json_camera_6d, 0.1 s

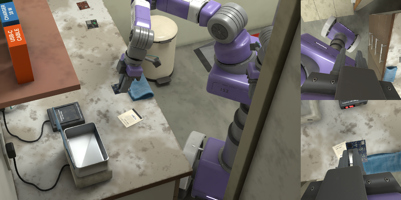R -99 -45 1664, -31 72 62, -37 -70 62, 13. L 348 -20 1512, -4 68 74, -100 2 -6, 27. Camera 2164, 4 -68 -74
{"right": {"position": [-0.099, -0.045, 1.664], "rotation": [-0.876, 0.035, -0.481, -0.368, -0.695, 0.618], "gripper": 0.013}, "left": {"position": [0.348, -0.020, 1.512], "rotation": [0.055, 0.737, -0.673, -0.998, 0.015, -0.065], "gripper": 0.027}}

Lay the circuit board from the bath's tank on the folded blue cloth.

{"right": {"position": [-0.082, -0.069, 1.710], "rotation": [-0.878, 0.039, -0.477, -0.366, -0.696, 0.618], "gripper": 0.009}, "left": {"position": [0.348, -0.020, 1.512], "rotation": [0.055, 0.737, -0.674, -0.998, 0.015, -0.065], "gripper": 0.027}}
